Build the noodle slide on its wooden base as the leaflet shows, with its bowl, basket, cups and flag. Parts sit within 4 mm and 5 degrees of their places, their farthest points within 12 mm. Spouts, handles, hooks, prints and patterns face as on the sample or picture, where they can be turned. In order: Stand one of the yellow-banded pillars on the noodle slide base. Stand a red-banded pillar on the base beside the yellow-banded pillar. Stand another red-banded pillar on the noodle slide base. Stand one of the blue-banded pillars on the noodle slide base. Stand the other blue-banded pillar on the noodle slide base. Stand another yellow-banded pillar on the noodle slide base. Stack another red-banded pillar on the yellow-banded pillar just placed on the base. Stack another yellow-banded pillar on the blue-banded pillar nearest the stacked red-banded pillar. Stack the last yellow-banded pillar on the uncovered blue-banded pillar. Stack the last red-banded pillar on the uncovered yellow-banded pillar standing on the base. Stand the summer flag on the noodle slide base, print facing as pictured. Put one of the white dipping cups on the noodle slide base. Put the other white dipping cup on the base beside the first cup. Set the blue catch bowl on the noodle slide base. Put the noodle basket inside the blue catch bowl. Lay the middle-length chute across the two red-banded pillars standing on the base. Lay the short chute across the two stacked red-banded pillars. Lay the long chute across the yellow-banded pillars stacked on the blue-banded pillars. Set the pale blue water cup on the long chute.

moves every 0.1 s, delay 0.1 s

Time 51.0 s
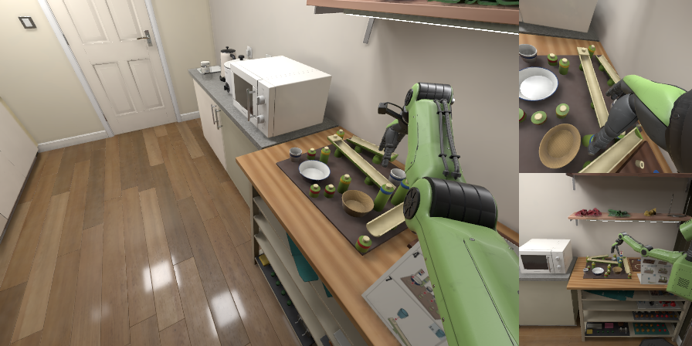C541 R596602387492599486539516591096t515488623i521606624m504606625r487607622e571567303 E513541

B503500543
R501500499 B502500532
R502500499 B501500520
hold
R501499499
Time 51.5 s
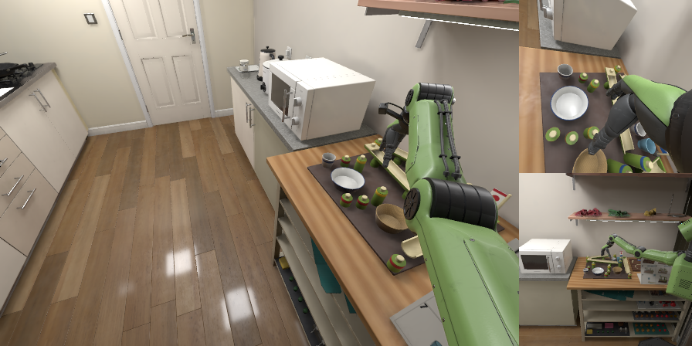C541 R596602387492599486539516591096t515488623i521606624m504606625r487607622e571568303 E513541

hold
hold
hold
hold
hold
hold
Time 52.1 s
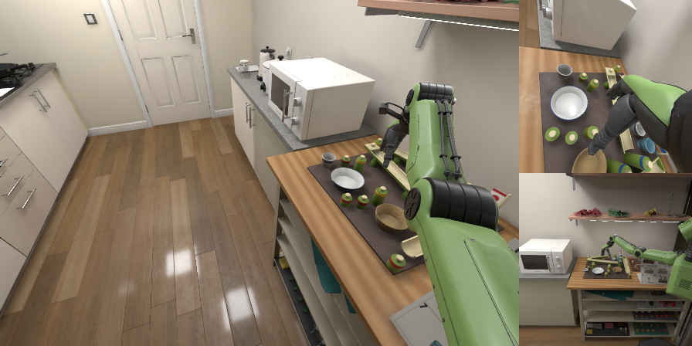C541 R596602387492599486539516591096t515488623i521606624m504606625r487607622e571568303 E513541

Rr500498500
Ri501500500m501500500r500475500
Ri502500500m502500500r501445484
Rr502440459
Ri502500500r503461446
Rr502488463
